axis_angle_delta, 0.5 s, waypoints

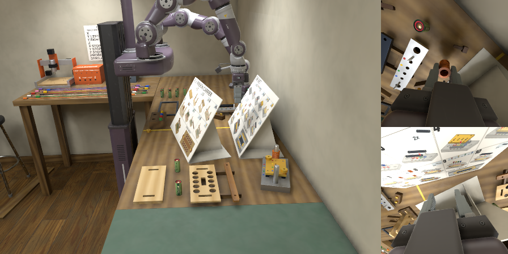R 449 -253 1073, 0 0 -100, -9 -100 0, 50. L 532 53 934, 1 0 -100, 43 -90 0, 29. Base. Camera 230 -1561 1488, 0 92 -39, 100 -1 -3

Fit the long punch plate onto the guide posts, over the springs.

right position: -0.4 9.4 -0.5; rotation: 0.00 0.00 1.00 44.4; gripper: 6.8
left position: -0.3 1.0 11.7; rotation: -0.04 0.98 -0.18 0.8; gripper: 1.8
base: 0.0 0.1 0.0
